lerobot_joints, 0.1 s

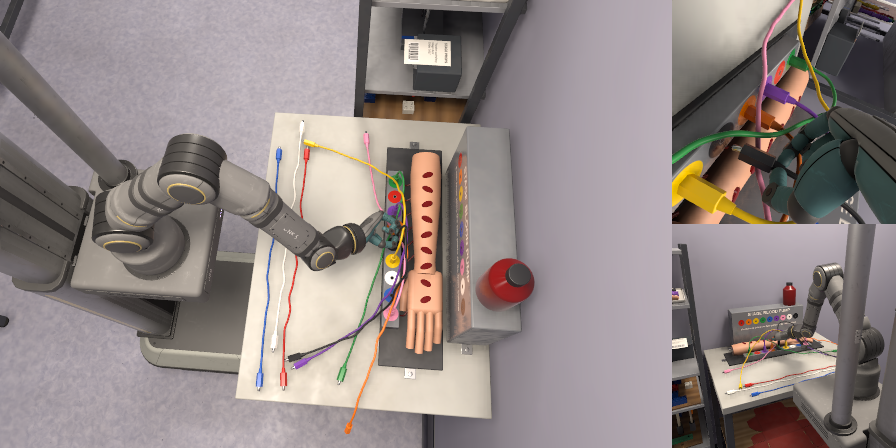R joints -9 37 -12 116 -43 -50 -46, 592 67 907, 87 -15 -47, 17 99 0, 0, tips 15 31 91, 16 46 91, 5 37 53. Torso joints 552. Base. Camera 485 -286 1901, -3 35 -94, 100 8 -1
{"j1.pos": -9.3, "j2.pos": 36.5, "j3.pos": -12.0, "j4.pos": 116.1, "j5.pos": -43.4, "j6.pos": -49.6, "j7.pos": -45.9, "grip.pos": 0, "thumb_x.pos": 14.7, "thumb_y.pos": 30.8, "thumb_z.pos": 90.7, "index_x.pos": 15.9, "index_y.pos": 45.9, "index_z.pos": 91.5, "middle_x.pos": 5.3, "middle_y.pos": 37.5, "middle_z.pos": 53.1, "t1.pos": 552.0, "forward.pos": 0.0, "left.pos": 0.0, "turn_left.pos": 0.0}

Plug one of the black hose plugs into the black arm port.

{"j1.pos": -9.3, "j2.pos": 36.7, "j3.pos": -12.0, "j4.pos": 115.9, "j5.pos": -43.3, "j6.pos": -49.6, "j7.pos": -45.8, "grip.pos": 0, "thumb_x.pos": 15.7, "thumb_y.pos": 36.1, "thumb_z.pos": 88.3, "index_x.pos": 16.6, "index_y.pos": 41.5, "index_z.pos": 89.1, "middle_x.pos": 5.3, "middle_y.pos": 37.5, "middle_z.pos": 53.1, "t1.pos": 552.0, "forward.pos": 0.0, "left.pos": -0.1, "turn_left.pos": 0.0}
